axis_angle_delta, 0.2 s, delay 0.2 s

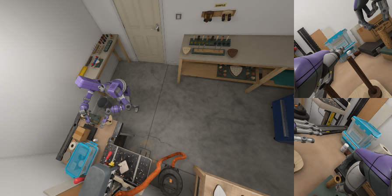R 541 -160 149, 0 0 -100, 93 37 0, 37, tips 15 21 125, 24 73 125, 6 73 125, -10 40 66. L 511 31 81, 46 -6 -88, -88 12 -47, 30, tips 56 -104 74, 27 -144 97, 4 -153 102, -18 -144 97. Base. Camera 472 1034 1553, -31 -30 -90, -29 93 -21

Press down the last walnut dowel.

right position: 0.0 0.0 0.0; gripper: 3.7; thumb: 0.0 -0.1 0.0; index: 0.0 0.0 0.0; middle: 0.0 0.0 0.0; ring: 0.0 0.0 -0.1
left position: 0.7 -6.1 -1.5; rotation: -0.34 -0.82 -0.46 0.2; gripper: 3.0; thumb: 0.0 0.0 0.0; index: 0.0 0.1 0.0; middle: 0.0 0.0 0.0; ring: 0.0 -0.1 0.0
base: 0.0 0.0 0.0
